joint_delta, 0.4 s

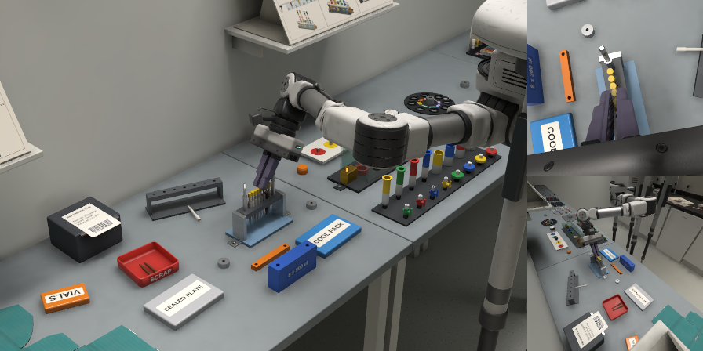R joints -85 99 95 116 -68 -98 -121, 632 321 120, 1 54 -84, 100 0 1, 6. Torso joints 670. Base. Camera -413 1424 1038, 59 -63 -51, -73 -68 0

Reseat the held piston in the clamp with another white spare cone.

R499500496498495499501515
